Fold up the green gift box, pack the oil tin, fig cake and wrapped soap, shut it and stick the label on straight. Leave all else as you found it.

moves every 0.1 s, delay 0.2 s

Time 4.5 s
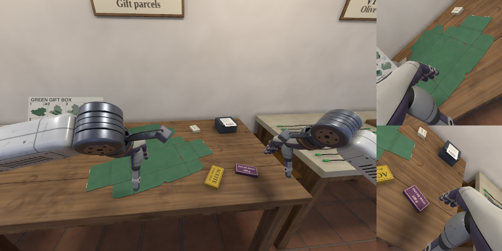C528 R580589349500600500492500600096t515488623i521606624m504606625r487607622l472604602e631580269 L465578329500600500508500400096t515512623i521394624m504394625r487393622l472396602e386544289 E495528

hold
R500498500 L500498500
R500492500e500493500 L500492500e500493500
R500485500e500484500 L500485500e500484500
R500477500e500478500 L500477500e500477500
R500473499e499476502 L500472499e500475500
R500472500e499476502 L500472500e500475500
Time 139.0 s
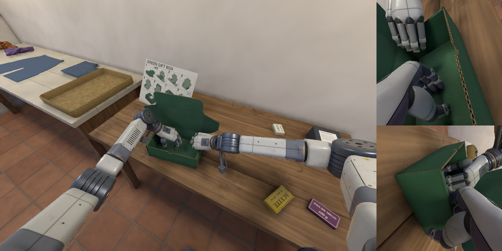C545 R517646362508581557401500515030t516524624i520570625m503569625r488568621l472568609e608581301 L478655367500600504400500506030t515476625i521432625m504431625r487431622l473428609e430606294 E493545

R506471483488506510500 Li500496501
R510471481487508512500
R514472483487509513500m500501500l500501500
R519476485487510513500
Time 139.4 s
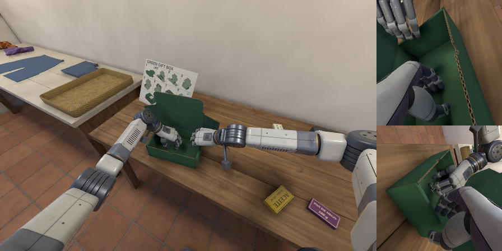C545 R517636357503588547402494519038t515520624i521573625m504573625r488574621l472576609e613573300 L478655367501600504400500506029t515476625i521432626m504431625r487431622l473428609e430606294 E493545

R524479488487512512500t500499500i500501500 Li500496500
R529484491487512511500
R533489497487513510500m500501500r500501500 Li500496500
R537494504487513508500 Lt500499500
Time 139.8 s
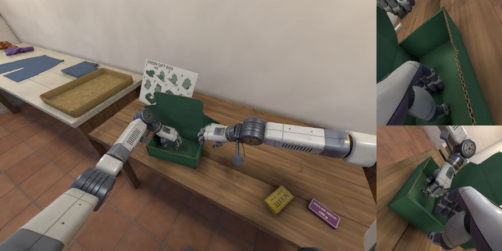C545 R524625349493595532408481534039t515520624i521574625m504574625r488574621l472577609e622568291 L478655367501600504400500506029t515476625i521431625m504431625r487431622l473428609e430606294 E493545

R538500510486514508500t500499500i500501500l500501500
R536504517486514508500
R530508523486513508500m500501500r500501500l500501500 Li500497501
R523510528486512508500
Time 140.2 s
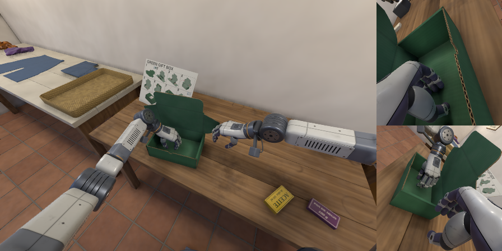C545 R538622348485597517419478554040t515519624i521575625m504575625r488575621l472577609e629563281 L477655367500600504400500506029t515475624i521431625m504431625r487431622l473428609e430606294 E493545

R513510531485511509500t500499500l500501500
R503508533485510510500e487508521 Li501496502
R493506533485508512500i500501500e483509526
R485504532486507513500 Lt500499500
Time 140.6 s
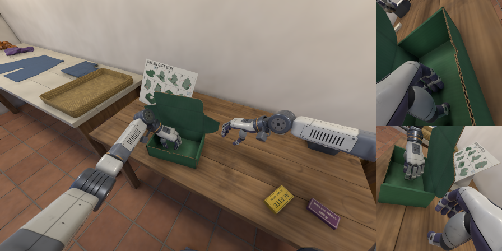C545 R547625357475597501432481570042t515519624i521575625m504576625r488576621l472578609e629564281 L477655367500600504400500506029t515475624i521431625m504431625r487431622l473428609e430606294 E493545

R478502529487507513500
R474500526488506513500 Li500495501
R479500520491504510500
R489501511495502505500
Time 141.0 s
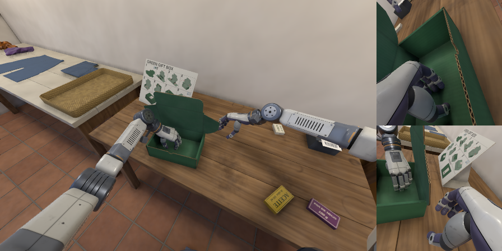C545 R542626368458590487442485580043t515518624i521576625m504576625r488576621l472578609e622568291 L478655367501600504400501506029t515476624i521432626m504431625r487431622l473428609e430606294 E493545

Li500495501
hold
hold
L499513499i500494501
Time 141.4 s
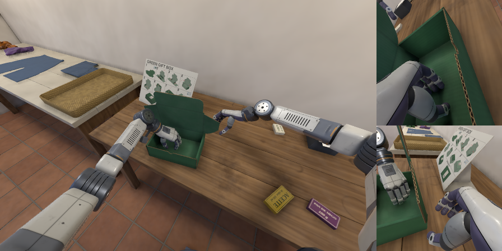C545 R536625373449584481447487583043t515518624i521576625m504576625r488576621l472578609e617572296 L478655367501600504400501506029t515476624i521431626m504431625r487431622l473428609e430606294 E493545

hold
R500503503
R500503504
hold
hold
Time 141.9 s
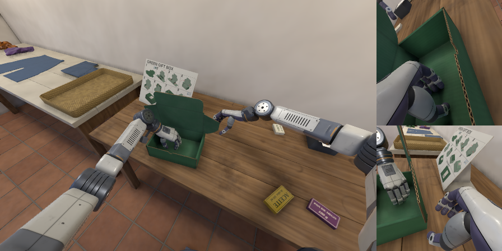C545 R536625373449584481447487583043t515518624i521576625m504576625r488576621l472578609e617572296 L477655367501600504400501506029t515476624i521431625m504431625r487431622l473428609e430606294 E493545

hold
R500502494498506499500 L499516499
R501503485496512498500 L499519499i501494501
R500502481496515497500
R499503484496513497500 L499520499
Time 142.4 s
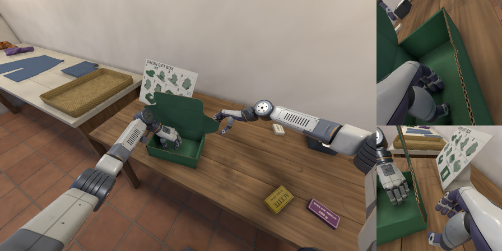C545 R536626371449584482451488586043t515518624i521576625m504576625r488576621l472578609e620569294 L477655367501600504400501506029t515476624i521431625m504431625r487431622l473428609e430606294 E493545

R496504488496512498500
R495504490496510498500e503485499 Li500493501
R494504491497509498500e502487500 Li500493501
R494504492499508498500i500499500 Lt499499500
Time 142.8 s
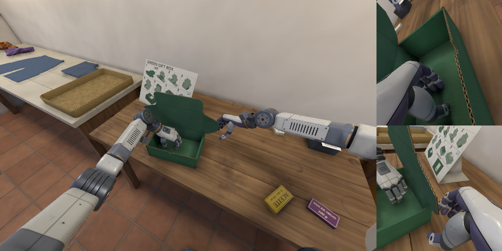C544 R535626365450585487465493593043t515518624i521576625m504576625r488576621l472578609e622564292 L478655368501600504400500506030t515476624i521431625m504431625r487431622l473428609e430606294 E493545

R492506491502507498500
R491506491504505498500i500498500
R489507490506504498500
R488506491507504499500i501497500
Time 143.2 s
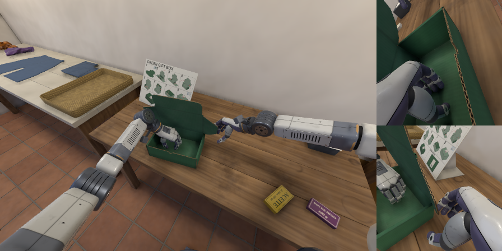C544 R533627360451587494476494597044t515518624i521578626m504576625r488576621l472578609e624562291 L478655368500600504400500506030t515476624i521431625m504431625r487431622l473428609e430606294 E493545

R484506490509505498500e499519496 Li500492502
R483505491509505498500i501496499 Lt499498501
R486503494507504499500i501495499
R493502499
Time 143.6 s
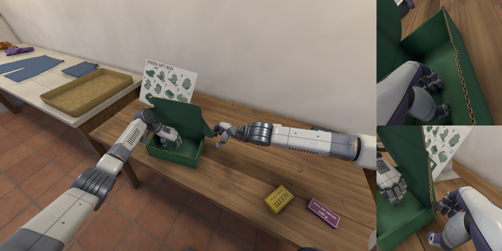C545 R529628357453588504481485597044t515518624i520578626m504576625r488576621l472578609e624568289 L477655368500600504400500506030t515476624i521431625m504431625r487431622l473428609e430606294 E493545

hold
hold
R486504503504502498500
R474503504509506496500i501498500
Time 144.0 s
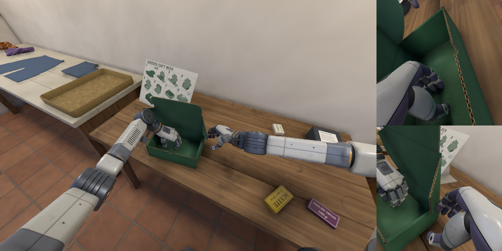C544 R526629355454588512485479597043t515518624i521575625m504576625r488576621l472578609e623572289 L477655368500600504400500506029t515475625i521431625m504431625r487431622l473428609e430606294 E493545

R467499507510510493500 Lt499499500
R470495512510512491500i501500501
R473493517509513490500i501501501e462516532
R478493522509513490500i501503501 Li500491502
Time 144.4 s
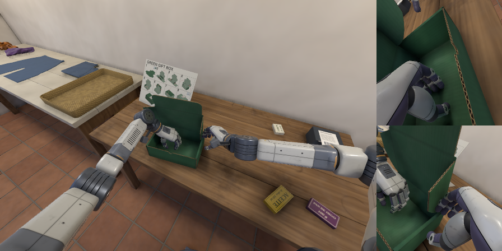C544 R518628356462589526492469595041t515518624i521573625m504576625r488576621l472578609e614581296 L477655368500600504400500506029t515476625i521431625m504431625r487431622l473428609e430606295 E493545

R482494527509513489500
R486497529508513489500i501504500
R489500532508513489500 Li500491501
R493504532508513490500i500503500m500503500
